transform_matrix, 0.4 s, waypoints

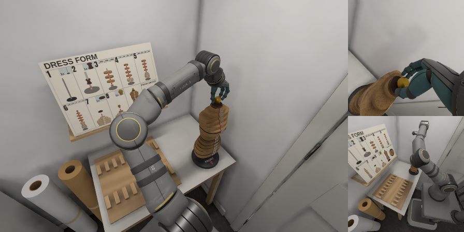R 264 -427 421, 1 0 -100, -20 -98 0, 34, tips 12 14 104, 21 60 105, 5 61 105. Base. Camera -1 99 831, 52 -52 -67, -71 -71 0
matrix: 0.980 -0.198 0.006 0.264 -0.198 -0.980 0.003 -0.427 0.005 -0.004 -1.000 0.421; gripper: 0.034; thumb: 0.012 0.014 0.104; index: 0.021 0.060 0.105; middle: 0.005 0.061 0.105
base: 0.000 0.000 0.000

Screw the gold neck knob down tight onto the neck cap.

matrix: 0.761 0.649 0.002 0.266 0.649 -0.761 0.008 -0.426 0.007 -0.005 -1.000 0.420; gripper: 0.031; thumb: 0.013 0.018 0.104; index: 0.020 0.061 0.105; middle: 0.006 0.061 0.105
